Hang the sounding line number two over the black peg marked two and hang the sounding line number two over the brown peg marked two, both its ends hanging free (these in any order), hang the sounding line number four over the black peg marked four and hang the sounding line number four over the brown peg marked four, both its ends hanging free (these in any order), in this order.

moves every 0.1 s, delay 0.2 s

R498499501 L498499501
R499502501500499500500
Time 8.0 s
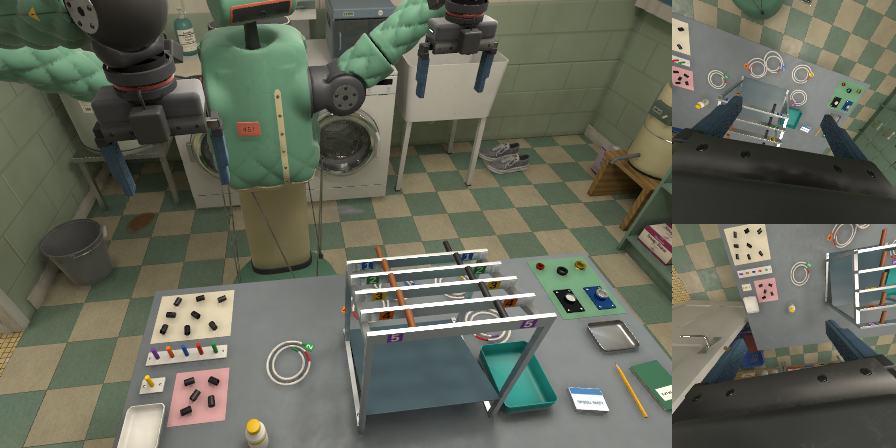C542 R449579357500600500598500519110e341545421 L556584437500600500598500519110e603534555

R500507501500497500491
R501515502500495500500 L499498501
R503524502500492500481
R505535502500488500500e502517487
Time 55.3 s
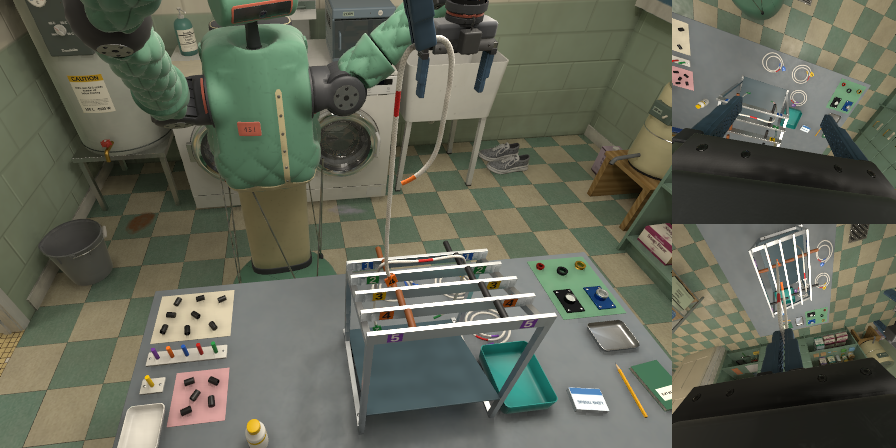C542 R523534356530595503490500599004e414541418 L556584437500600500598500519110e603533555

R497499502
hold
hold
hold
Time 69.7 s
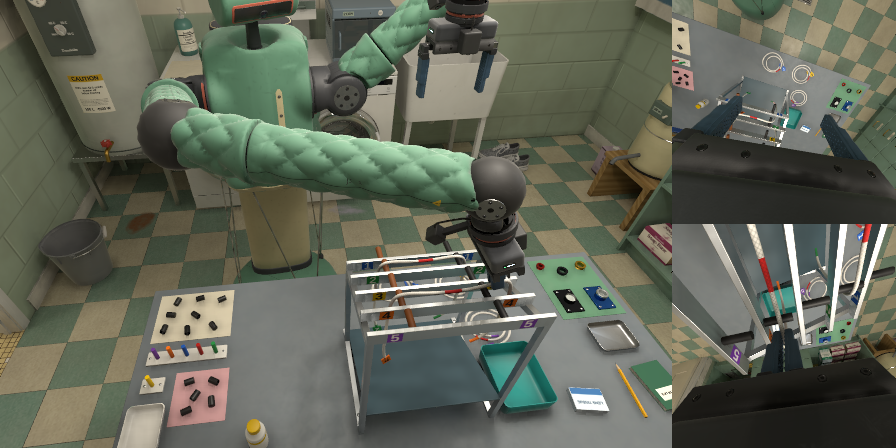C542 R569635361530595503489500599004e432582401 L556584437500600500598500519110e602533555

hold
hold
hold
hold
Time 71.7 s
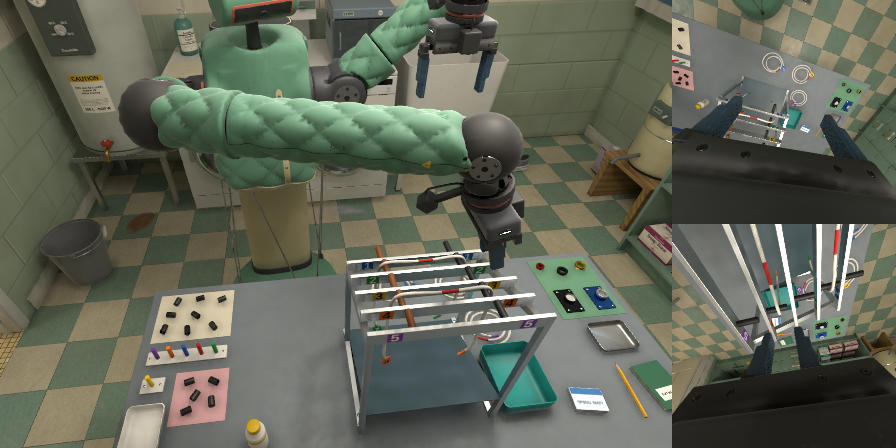C542 R563618362530595503489500599029e426573402 L556583437500600500598500519110e602533555

R477469526e483485503
R479472524501500500504e486488503
R484478519e491492502
R489486513e498497501
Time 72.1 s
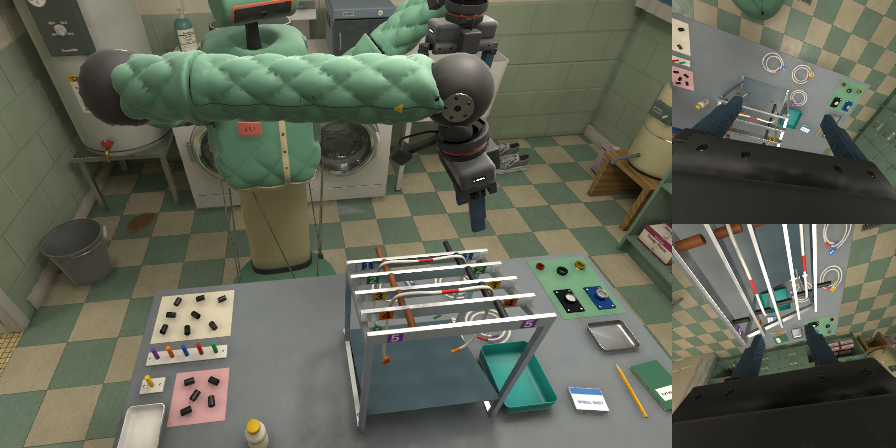C542 R554604373530595503489501599056e414563404 L556584437500600500598500519110e602533555

R494493506
R497497503
hold
hold
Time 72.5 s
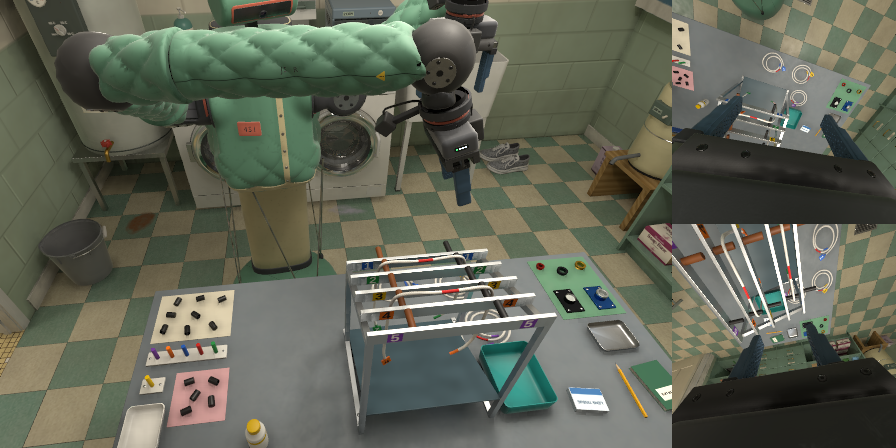C542 R549597379530595503489500599060e409559405 L556584437500600500598500519110e603533555

hold
hold
hold
R499498501
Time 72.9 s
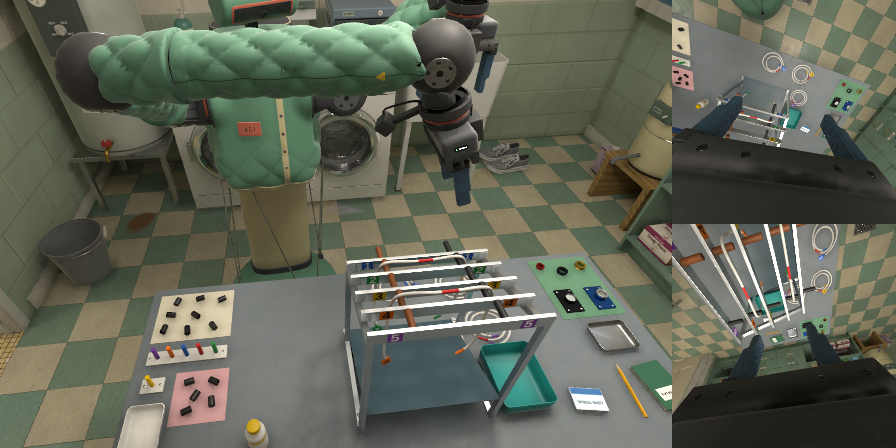C542 R549598379530595504489500599060e409558405 L556584437500600500598500519110e602533555

hold
hold
hold
hold
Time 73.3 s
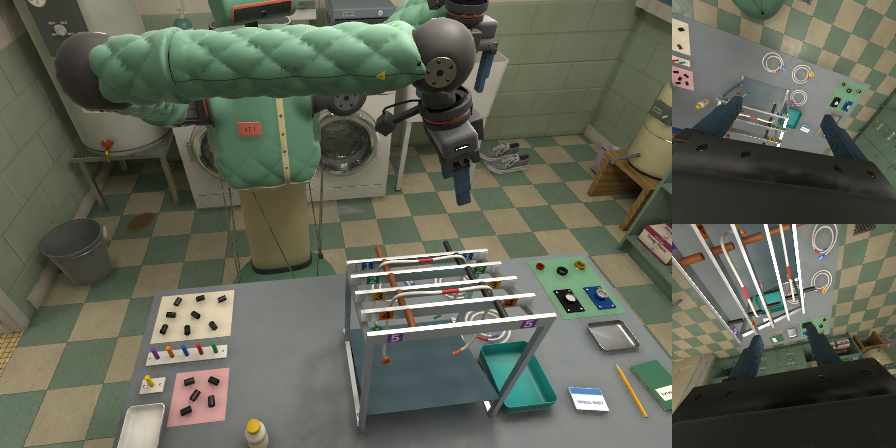C542 R549597379530595504489500599060e409558405 L556584437500600500598500519110e602533555

hold
hold
hold
hold
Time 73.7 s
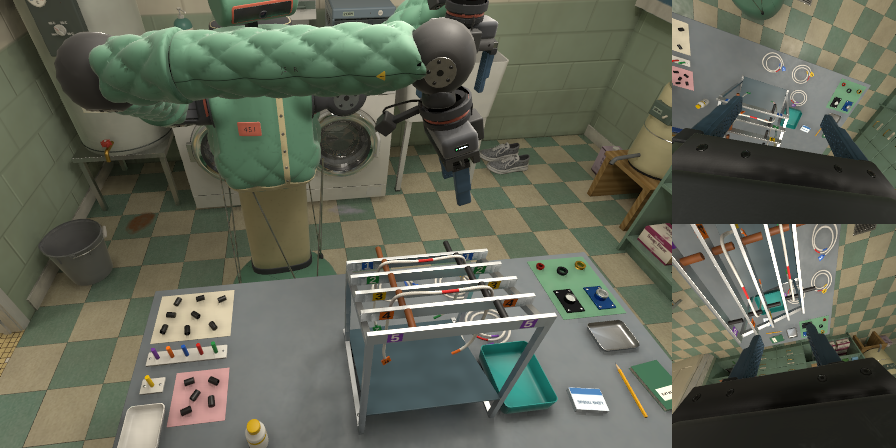C542 R549597379530595504489500599060e409558405 L556584437500600500598500519110e602533555

hold
hold
hold
hold
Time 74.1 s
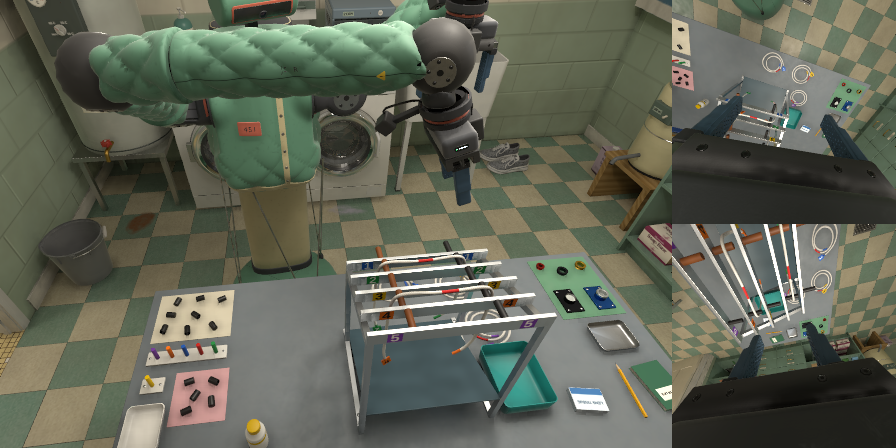C542 R549597379530595504489500599060e409558405 L556584437500600500598500519110e602533555

done
